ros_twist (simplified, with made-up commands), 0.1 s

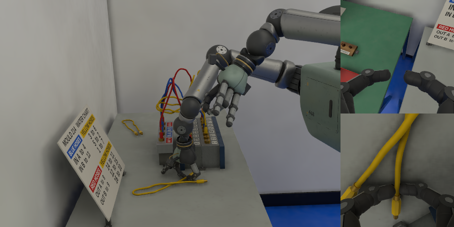R 577 -201 0, -4 -11 -99, 60 -80 6, 4, tips 0 -12 128, 23 101 130, 0 10 130, -23 101 130. L 625 224 401, 70 9 -71, 4 -100 -8, 17, tips 0 18 129, 23 -101 131, 0 -17 131, -23 -101 131. Base. Camera 940 1211 726, -21 -93 -30, -97 23 -5

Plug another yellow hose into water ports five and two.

right_twist: {linear: {x: 0.000, y: 0.000, z: 0.000}, angular: {x: 0.00, y: 0.00, z: 0.00}}
right_gripper: {position: 0.000}
right_thumb: {thumb_x: 0.000, thumb_y: 0.000, thumb_z: 0.000}
right_index: {index_x: 0.000, index_y: 0.000, index_z: 0.000}
right_middle: {middle_x: 0.000, middle_y: 0.000, middle_z: 0.000}
right_ring: {ring_x: 0.000, ring_y: -0.009, ring_z: 0.008}
left_twist: {linear: {x: 0.000, y: 0.000, z: 0.000}, angular: {x: 0.00, y: 0.00, z: 0.00}}
left_gripper: {position: 0.017}
left_thumb: {thumb_x: 0.000, thumb_y: 0.000, thumb_z: 0.000}
left_index: {index_x: 0.000, index_y: 0.000, index_z: 0.000}
left_middle: {middle_x: 0.000, middle_y: 0.000, middle_z: 0.000}
left_ring: {ring_x: 0.000, ring_y: 0.000, ring_z: 0.000}
cmd_vel: {linear: {x: 0.000, y: 0.000}, angular: {z: 0.00}}
